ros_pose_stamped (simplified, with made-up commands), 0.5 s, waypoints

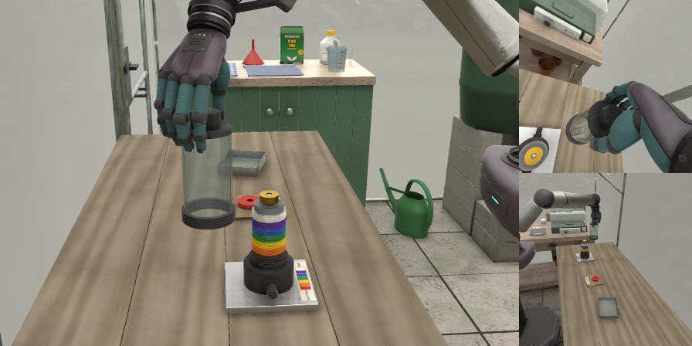R 595 279 278, -1 0 -100, 17 99 0, 63, tips 14 6 124, 21 83 125, 4 84 125, -13 77 121, -28 79 109. Base. Camera 424 1017 499, 13 -93 -35, -99 -13 0
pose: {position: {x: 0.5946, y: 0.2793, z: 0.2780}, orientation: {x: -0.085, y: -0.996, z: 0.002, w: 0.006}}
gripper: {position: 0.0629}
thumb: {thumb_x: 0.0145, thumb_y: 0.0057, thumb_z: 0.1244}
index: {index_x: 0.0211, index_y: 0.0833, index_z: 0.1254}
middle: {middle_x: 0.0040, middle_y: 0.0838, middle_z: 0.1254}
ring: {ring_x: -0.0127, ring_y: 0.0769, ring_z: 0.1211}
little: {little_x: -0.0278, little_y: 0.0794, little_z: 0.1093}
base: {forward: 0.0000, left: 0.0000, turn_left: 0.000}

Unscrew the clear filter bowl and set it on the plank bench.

pose: {position: {x: 0.6301, y: 0.3182, z: 0.1840}, orientation: {x: -0.405, y: -0.914, z: 0.004, w: 0.001}}
gripper: {position: 0.0478}
thumb: {thumb_x: 0.0157, thumb_y: 0.0284, thumb_z: 0.1224}
index: {index_x: 0.0202, index_y: 0.0706, index_z: 0.1241}
middle: {middle_x: 0.0044, middle_y: 0.0757, middle_z: 0.1243}
ring: {ring_x: -0.0121, ring_y: 0.0759, ring_z: 0.1217}
base: {forward: 0.0000, left: -0.0001, turn_left: 0.000}
